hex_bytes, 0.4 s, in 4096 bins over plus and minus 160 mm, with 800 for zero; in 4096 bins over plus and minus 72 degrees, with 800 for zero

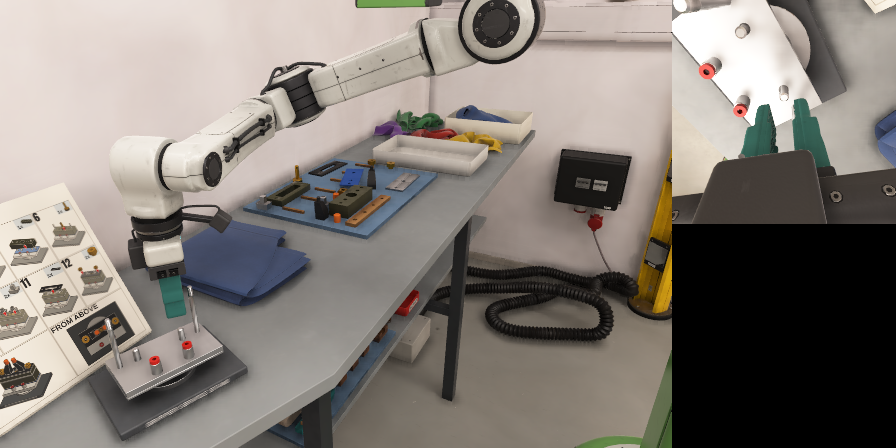R -261 425 634, 0 100 0, -36 0 93, 19. Base. Camera 1397, -1 42 91, 100 3 0

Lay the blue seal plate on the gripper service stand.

80680855C800800800CC6800800800
